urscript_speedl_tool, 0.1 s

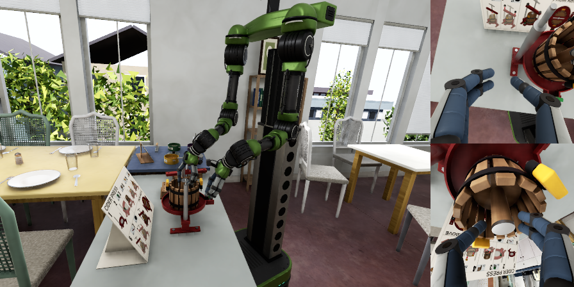R -129 475 986, -19 90 -39, 79 -9 -60, 53, tips 0 -36 145, 12 35 147, -12 35 146. L -5 444 826, -47 87 -15, -22 5 97, 27, tips 0 23 145, 12 -22 147, -12 -21 146. Base. Camera 1386, 1 27 96, 100 -5 0

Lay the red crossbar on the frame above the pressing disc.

speedl(in_tool([-0.059, -0.014, -0.145, 0.00, 0.00, 0.00]), a=5) # right
rq_move(146) # right
set_thumb([0.000, 0.000, 0.000]) # right
set_index([0.000, 0.000, 0.000]) # right
set_middle([0.000, 0.000, 0.000]) # right
speedl(in_tool([0.000, 0.000, 0.000, 0.00, 0.00, 0.00]), a=5) # left
rq_move(199) # left
set_thumb([0.000, 0.000, 0.000]) # left
set_index([0.000, 0.000, 0.000]) # left
set_middle([0.000, 0.000, 0.000]) # left
set_base([0.000, 0.000, 0.00])
